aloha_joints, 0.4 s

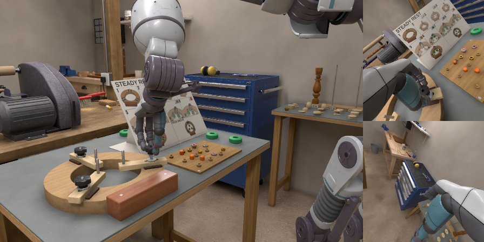R joints 113 22 -60 113 67 -115 78, 599 53 573, 0 0 -100, 100 0 0, 119, tips 21 -14 152, 30 130 154, 6 130 155. L joints -15 110 -101 115 106 79 16, -82 713 98, 1 1 -100, -87 -50 -1, 30, tips 22 -32 153, 34 -82 155, 9 -83 155. Torso joints 517. Base. Camera -887 663 373, 97 -5 -24, -5 -100 0
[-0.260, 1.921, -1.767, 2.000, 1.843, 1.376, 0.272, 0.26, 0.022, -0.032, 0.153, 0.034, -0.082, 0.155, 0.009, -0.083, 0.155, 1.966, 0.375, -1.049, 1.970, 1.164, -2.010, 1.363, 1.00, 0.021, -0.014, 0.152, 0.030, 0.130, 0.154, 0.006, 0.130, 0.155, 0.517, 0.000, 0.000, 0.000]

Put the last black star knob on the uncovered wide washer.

[-0.253, 1.899, -1.754, 1.986, 1.855, 1.361, 0.259, 0.13, 0.025, -0.055, 0.147, 0.032, -0.071, 0.152, 0.008, -0.071, 0.151, 1.965, 0.376, -1.049, 1.970, 1.164, -2.010, 1.362, 1.00, 0.021, -0.014, 0.152, 0.030, 0.130, 0.154, 0.006, 0.130, 0.155, 0.517, 0.000, 0.000, 0.000]
